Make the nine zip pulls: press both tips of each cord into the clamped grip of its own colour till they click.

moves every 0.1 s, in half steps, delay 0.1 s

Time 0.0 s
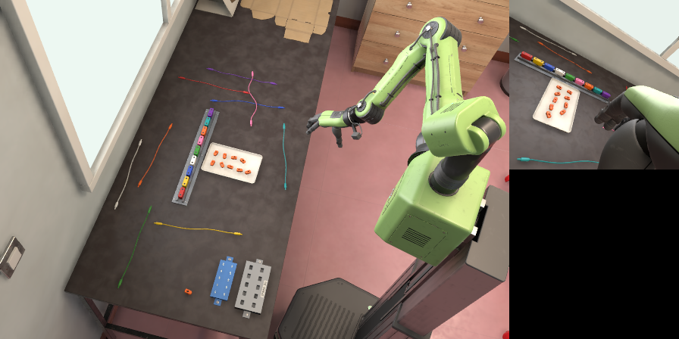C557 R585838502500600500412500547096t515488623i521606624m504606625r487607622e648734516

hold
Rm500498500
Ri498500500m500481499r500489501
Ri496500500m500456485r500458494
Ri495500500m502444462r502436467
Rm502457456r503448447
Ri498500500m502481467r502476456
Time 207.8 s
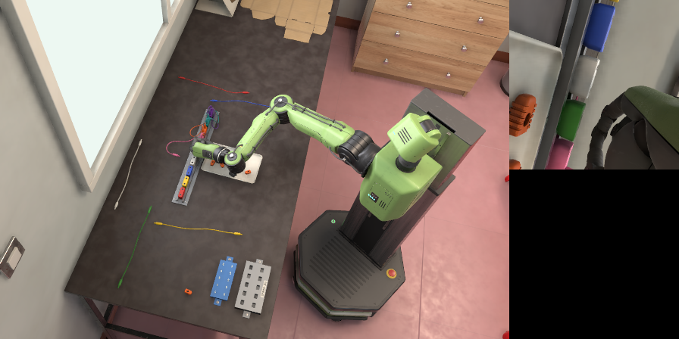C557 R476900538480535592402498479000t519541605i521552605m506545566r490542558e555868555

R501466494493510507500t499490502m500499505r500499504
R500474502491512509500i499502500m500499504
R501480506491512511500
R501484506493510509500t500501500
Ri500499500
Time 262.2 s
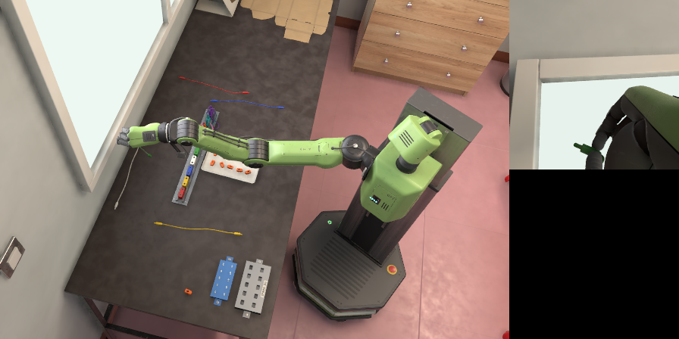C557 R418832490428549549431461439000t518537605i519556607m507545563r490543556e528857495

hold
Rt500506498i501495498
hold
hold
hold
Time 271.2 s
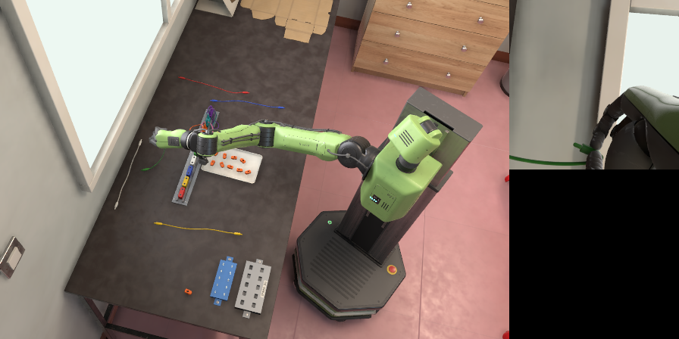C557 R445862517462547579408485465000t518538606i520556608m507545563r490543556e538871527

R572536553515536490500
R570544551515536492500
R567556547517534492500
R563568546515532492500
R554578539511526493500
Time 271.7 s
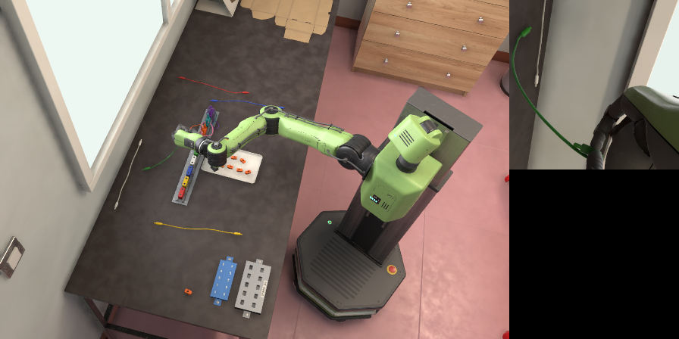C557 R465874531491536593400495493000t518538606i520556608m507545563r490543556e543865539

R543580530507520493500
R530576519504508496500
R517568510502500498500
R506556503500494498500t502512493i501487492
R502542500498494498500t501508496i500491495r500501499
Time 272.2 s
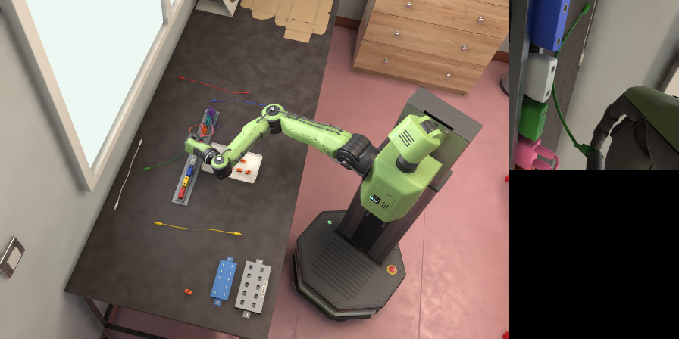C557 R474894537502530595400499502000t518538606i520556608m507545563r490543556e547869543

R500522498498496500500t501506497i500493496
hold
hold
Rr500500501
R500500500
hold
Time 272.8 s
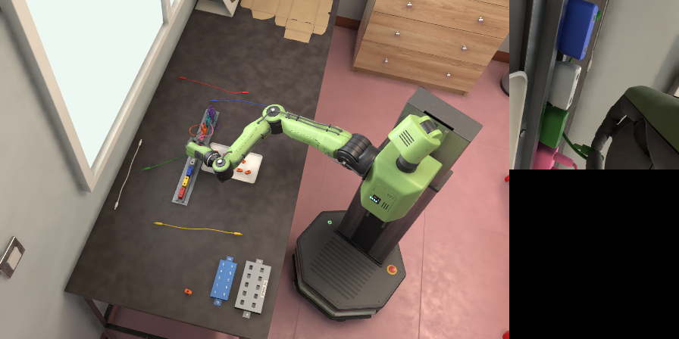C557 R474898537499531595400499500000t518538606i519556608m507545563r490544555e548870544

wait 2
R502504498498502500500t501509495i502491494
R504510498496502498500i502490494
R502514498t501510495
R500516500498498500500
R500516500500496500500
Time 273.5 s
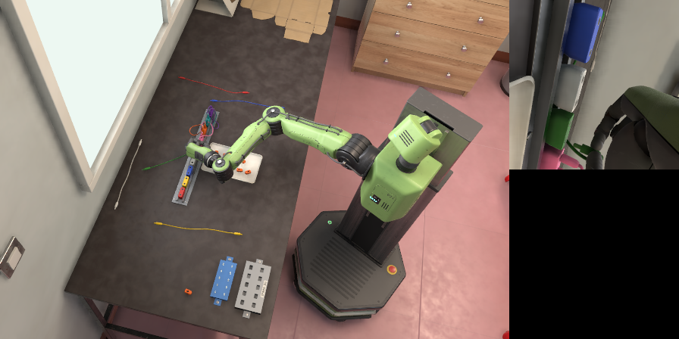C557 R474900537501533594400500501000t518538606i520556608m507545563r490544556e548872544

R502512500500496500500
R502508498500496500500
R502506496t501512493i502488492
Rt502514492i502486491
R500504500t502516490i503484489
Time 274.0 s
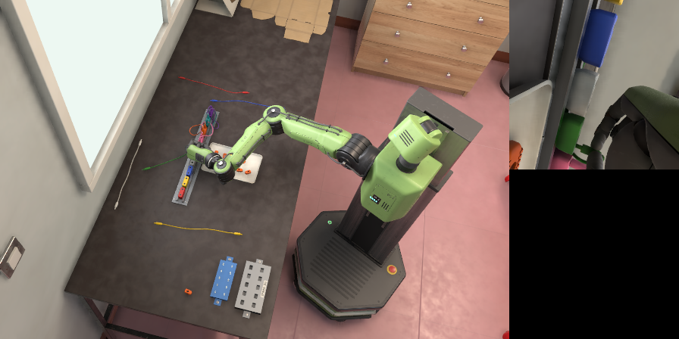C557 R474903536497533594400499497000t517538606i519556608m507545563r490544556e549872544

Rt503518488i504483487
Rt503519487i504481486
Rt504523483i505478482
R500504500500498500500t505527478i506474477
R500506498t505528477i507474476
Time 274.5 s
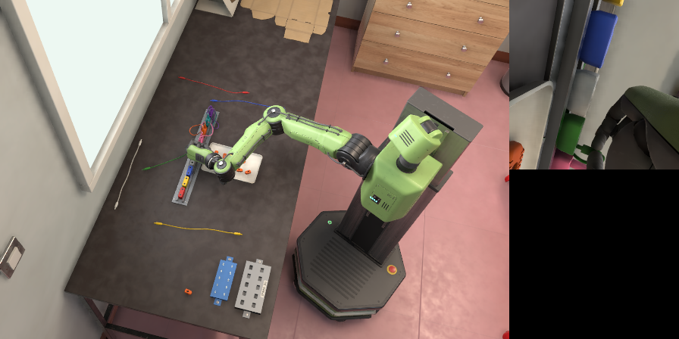C557 R474903536497533594400499497000t517539606i519556608m507545563r490544556e549872544

R500508500t505529476i507473475
R502510500
R502512502
R502514502500498500500
R502514504t506526478
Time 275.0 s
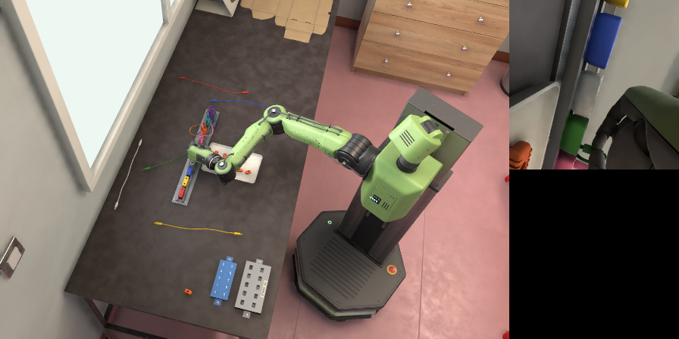C557 R474904536496533594400499496000t516541606i518557609m507545563r490544556e549872545

R502514504
R504514504
hold
R502514502i508470473
R500514502500498498500
hold
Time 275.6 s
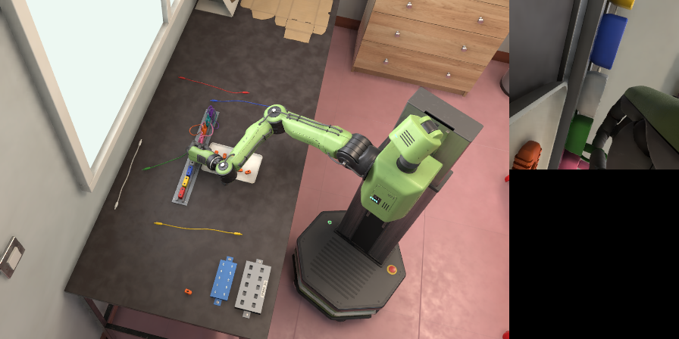C557 R475905536495533594400498495000t515541606i518558609m507545563r490544556e549871545

R500514502
hold
hold
R500506502502502496500
R500502502502504496500t506520485i506475481
R500500502t502507496i502490495
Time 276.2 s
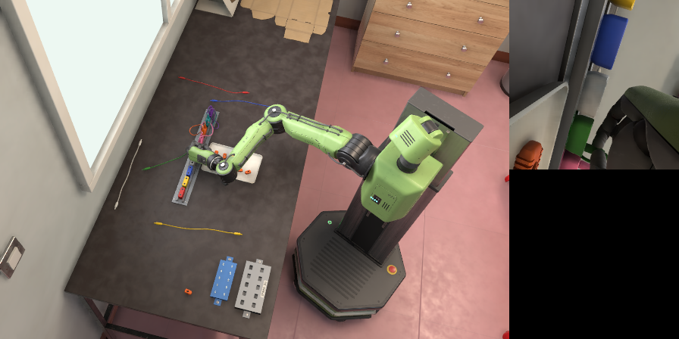C557 R475905536495533594400499495000t515541606i518558609m507545563r490544556e549872545

Rt500499500i500501500
Rt500498500i500502500
Rt499497500i499504500
Rt499496500i499504500
Rt501489502i499508499m500499505r500498504
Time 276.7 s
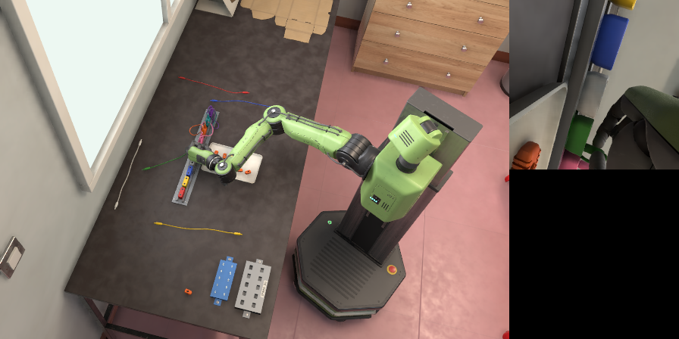C557 R475905536497533594400500496000t515539606i518560609m507545563r490544556e549872545

Rt502491502i500505499m500499506r500497506
Rt502494501i500501499m500500507r500497507
Rt501498499m500500506r500499505
Rt501500499m500500505r500500504
Rm500499504r500500503
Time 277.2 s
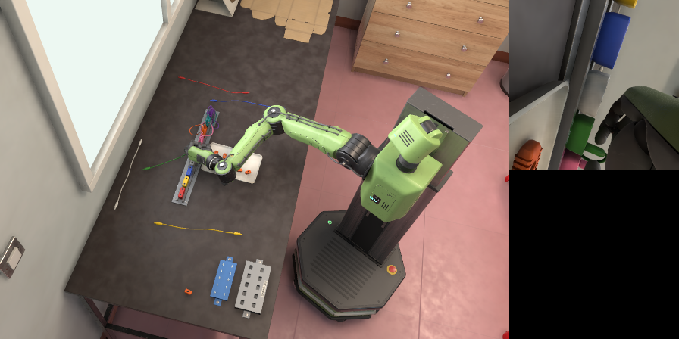C557 R475905537497533594400500497010t516530607i518565608m507544570r490540563e549872545

hold
hold
R500492484500494500500
R501482470500490500500
R499468468498494502500
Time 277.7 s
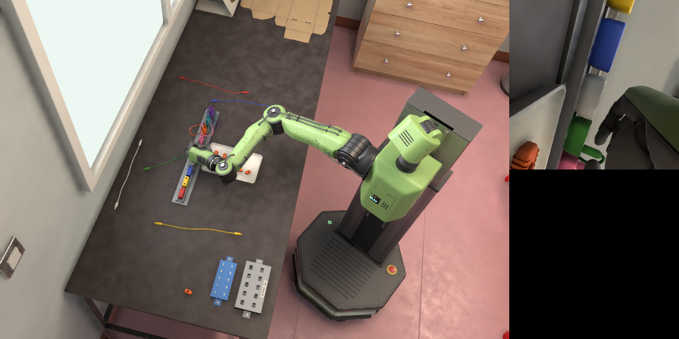C557 R475904534494533594400500494009t517530607i518565608m507543574r490540566e549872545

R493462475492500505500
R482472484483508508500
R475486493475512513500
R469492495471514515500
R467494495469514515500
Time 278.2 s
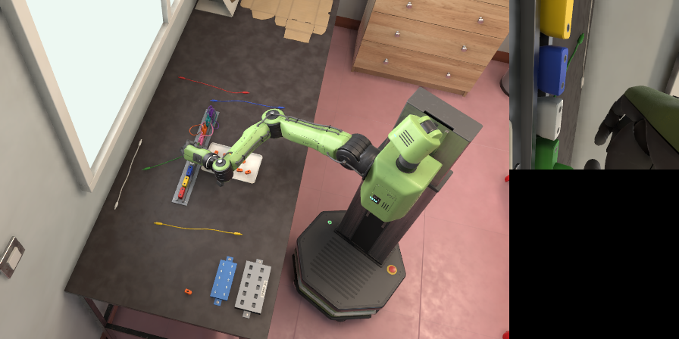C557 R470898529495546589400492499009t517530607i518565608m507543574r490540566e547873541

R467496495469514515500
R467498495470514517500
R467498495470514517500
R467502495469514515500
R467504493469514515500
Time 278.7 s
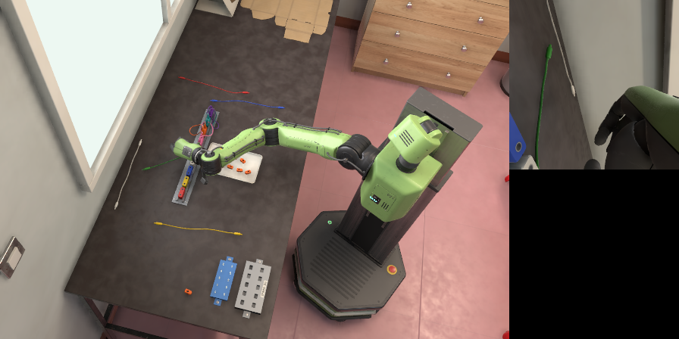C557 R461898527499569572404480518009t517530607i518565608m507543574r490540566e544877534

R467506491469516515500
R467508491469516515500
R469510491471516515500
R469508491472516517500
R467510491472516517500
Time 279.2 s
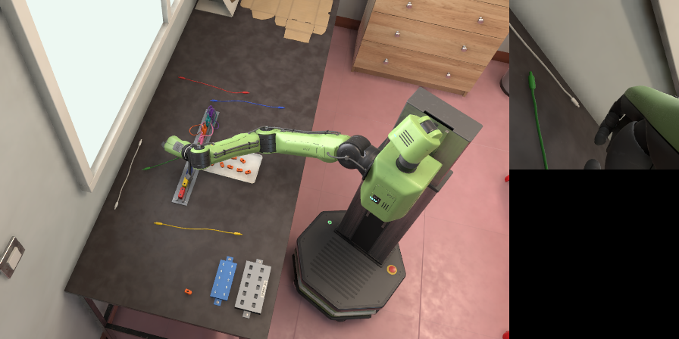C557 R453901524497586550411475538009t517530607i518565608m507543574r490540566e541879526

R467510489471516515500
R469512489469516515500
R469512487469516515500
R469510489471516515500
R469510489471518515500
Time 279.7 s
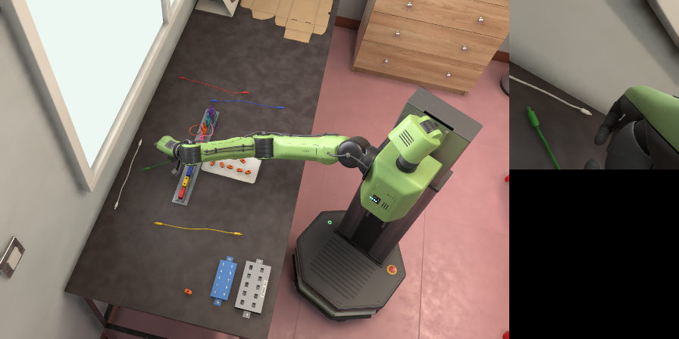C557 R443904521490596525422477559009t517530607i518565608m507543574r490540566e537879518

R469510489471518515500
R469512487471518515500
R469512487471518515500
R469510487471518515500
R471510487472518517500
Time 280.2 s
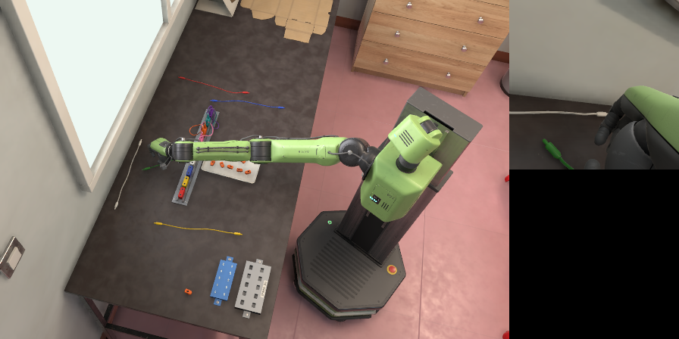C557 R434907517479598501437486576009t517530607i518565608m507543574r490540566e534875511

R472510487471516515500
R475510489473516515500
R479510490477514512500
R485512491481510510500
R491520495489506507500
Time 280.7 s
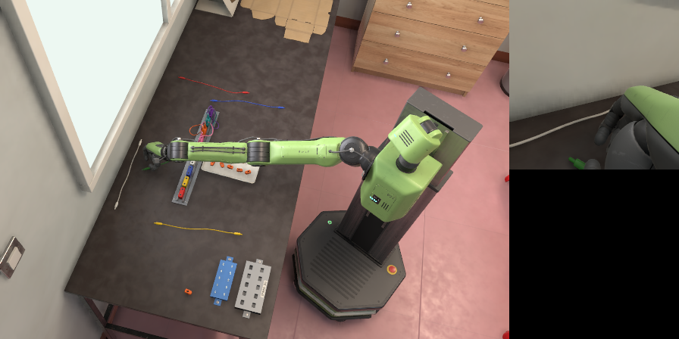C557 R427910513465592481449498586009t517530607i518565608m507543574r490540566e532871505

R498528498
R500522500
hold
hold
hold
R502504500498504502500
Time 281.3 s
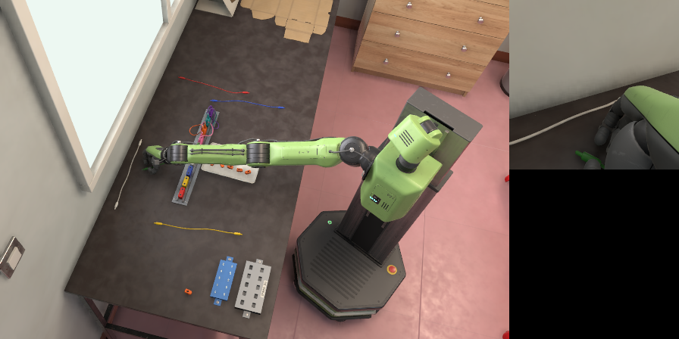C557 R426915512463590479451500587009t517530607i518565608m507543574r490540566e532871503

R502510500496508504500
R502512498498506504500
R502510498t500502500i500497500
R500510500500500502500t501504498i501496498r500500499
R500510500t500502500i500498500r500499500
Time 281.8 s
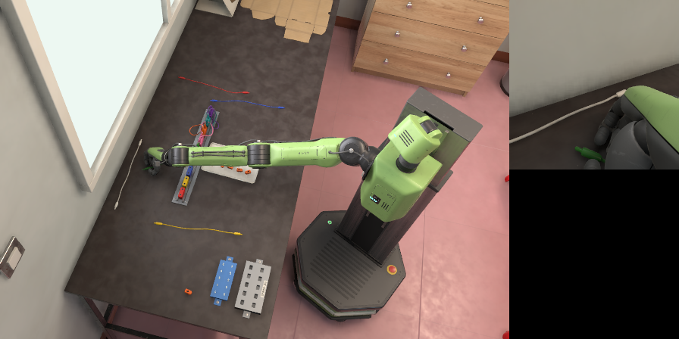C557 R427917512459589479454500589009t517530607i518564608m507543574r490540566e532873504

Rt501504498i501496498m500500499r500500499
Rt500508497i501492497m500500497r500500497
Rt501512494i502488494
Rt501512495i502489495m500500497r500500497
Rt500507498i501493498m500500497r500500497
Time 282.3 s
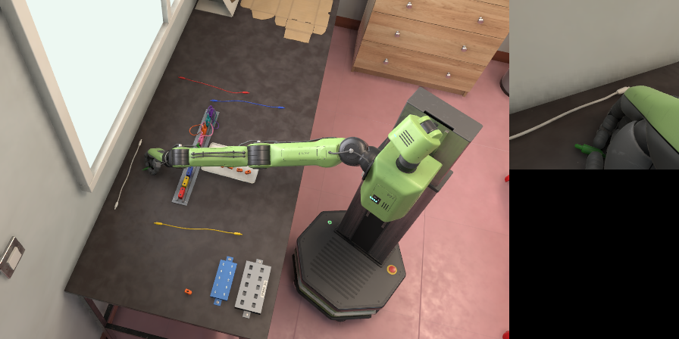C557 R426918512459589479454500589000t518537604i519557605m507543572r490540563e533874504

Rt500502499i500497499m500500497
Rm500500497r500500497
Rm500500497r500501497
Rt500505499i501495499m500500497
Rm500500497r500501498
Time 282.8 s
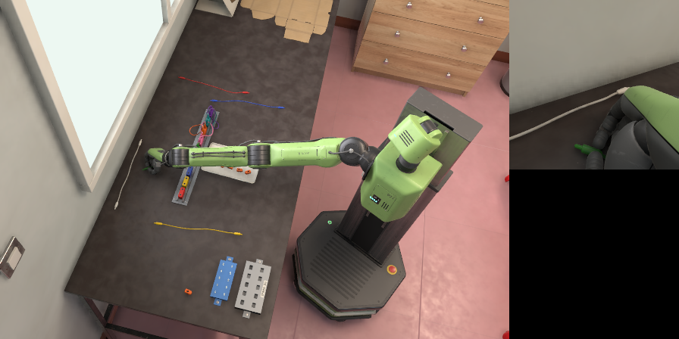C557 R427918512459589479454500589000t518537604i519557606m507543567r490540559e533874504

Rr500501498
R500496500t500507497i501493497m500501498
R498484500500500498500t501509495i502492495r500501499
R500472502504498498500t501508496i501493496r500501499
R506468503508496495500t501505497i501495497m500501499
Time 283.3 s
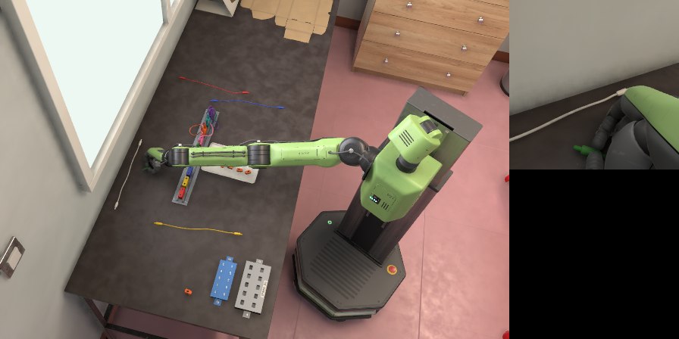C557 R426917512459589479454500589000t518537606i519557607m507544564r490542556e532873504

R513474505513492493500
R517482508519488490500
R521488512525486487500
R525488511527484485500
R527486511529482485500
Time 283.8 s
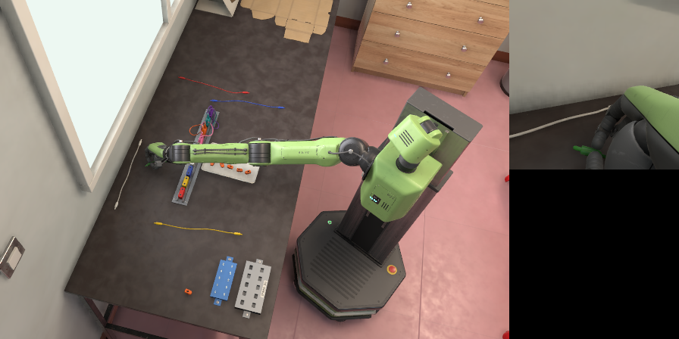C557 R430911515468594490447491584000t518537605i519557607m507545563r490543556e533875508

R529486511529482485500
R529486513529484485500
R529488511529484485500
R529488511529484485500
R529486511529484485500
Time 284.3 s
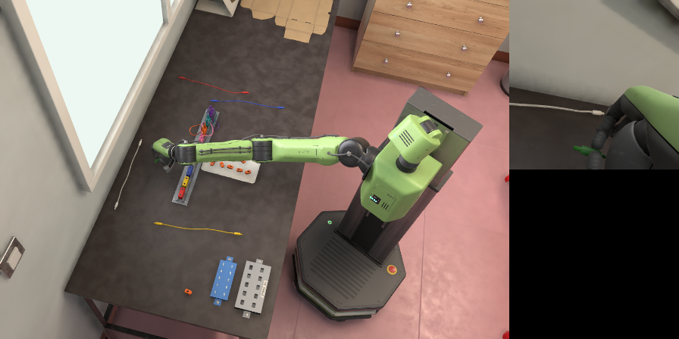C557 R439908519481598512432479570000t518537605i519557607m507545563r490543556e536878514

R531486511529484485500
R531488511529484485500
R529488511529484485500
R529486511529484485500
R529486509529484485500
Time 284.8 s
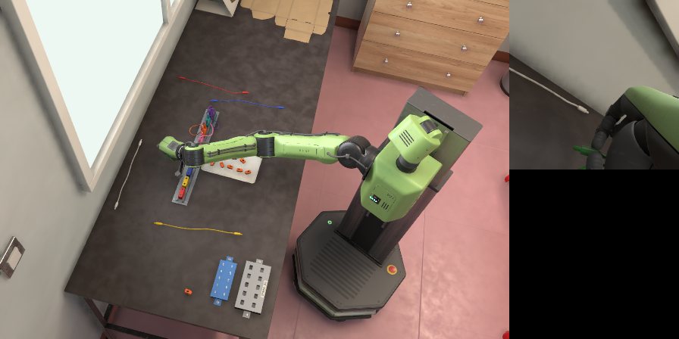C557 R447904523491593535419472552000t518537605i519557607m507545563r490543556e539880522

R531488509529484485500
R531488509529484485500
R529486509529484485500
R529488509529486485500
R529488509529486485500
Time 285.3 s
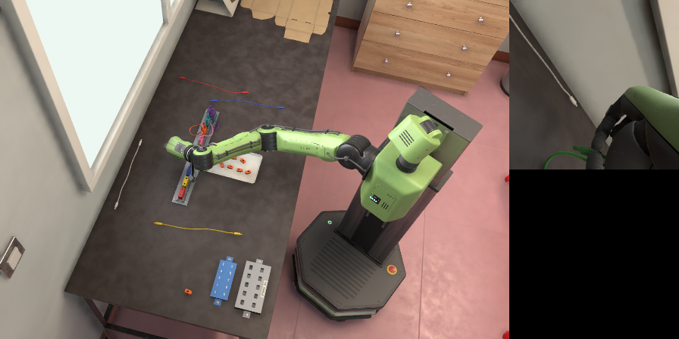C557 R455900526496581559409473531000t518537605i519557607m507545563r490543556e542879529

R529488507530486483500
R529486507530486483500
R529488505529486485500
R529488505529486485500
R527488505531486485500
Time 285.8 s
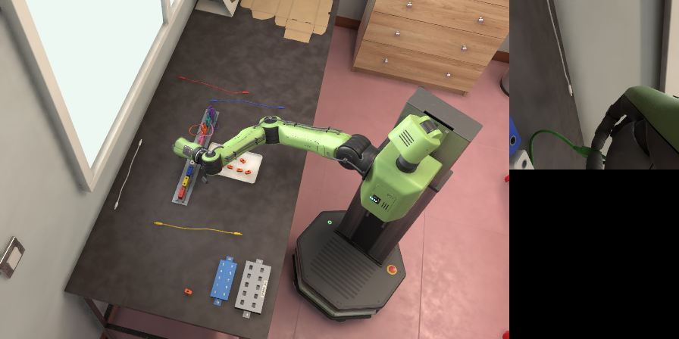C557 R463896529497562578402481511000t518537605i519557607m507545563r490543556e545876536

R527488505531488485500
R526488503529488485500
R524490502529488485500
R518496502525490487500
R514510501517490492500
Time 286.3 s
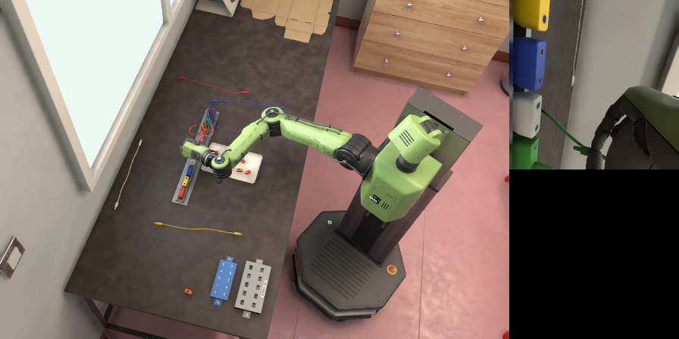C557 R470892530493539592400494495000t518537605i519557607m507545563r490543556e546870542

R508522501510490495500t501504498
R504532500504492498500
R502526500500494500500t501506498i500494496
R500514500
hold
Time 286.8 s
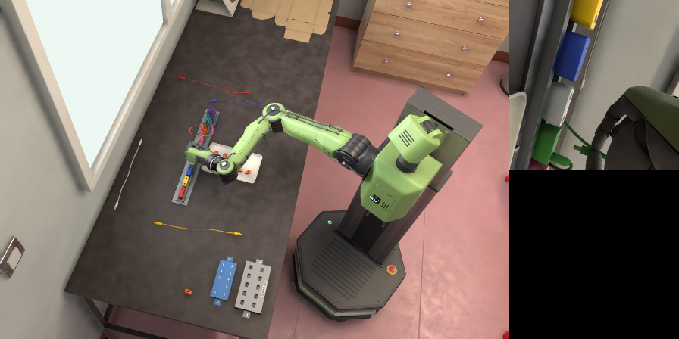C557 R472897531487530594401499487000t518537605i519556607m507545563r490543556e548868545

R500500498
hold
hold
R500500500500500500500
hold
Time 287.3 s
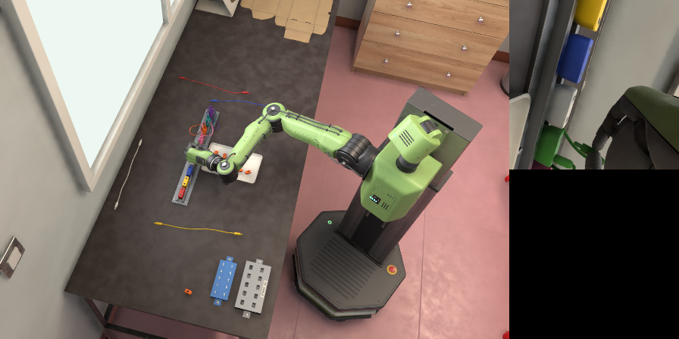C557 R472898531487531594401499486000t519537606i519556607m507545563r490543556e548869545

hold
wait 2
R502504500500502496500t501508495i501492496
R504508498501502492500t501509495i502492496
R504514498501500494500i502491496
R502516500500496498500
